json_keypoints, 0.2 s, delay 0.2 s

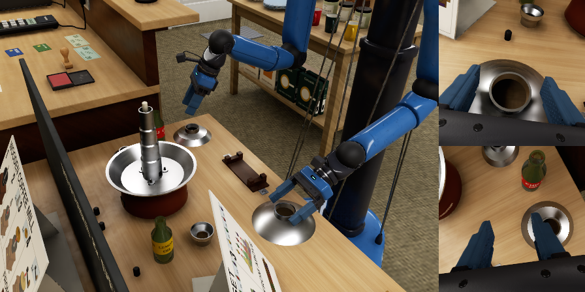R 486 -254 164, 42 -18 -89, -39 -92 0, 53. L 467 175 49, 86 -14 -50, -17 -99 0, 84. Base. Camera 1050 693 769, -48 -67 -57, -81 58 1
{"right": {"points": [435.8, -232.6, 270.5, 500.5, -220.6, 163.8, 472.3, -287.4, 163.9]}, "left": {"points": [364.2, 192.6, 108.3, 458.4, 124.1, 48.7, 475.6, 226.7, 48.9]}, "base": [0.0, 0.0, 0.000]}

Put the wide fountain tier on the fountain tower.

{"right": {"points": [435.7, -232.6, 270.5, 500.4, -220.6, 163.8, 472.2, -287.4, 163.9]}, "left": {"points": [364.8, 192.7, 108.0, 462.2, 144.0, 48.4, 472.8, 207.2, 48.5]}, "base": [0.2, 0.1, 0.000]}
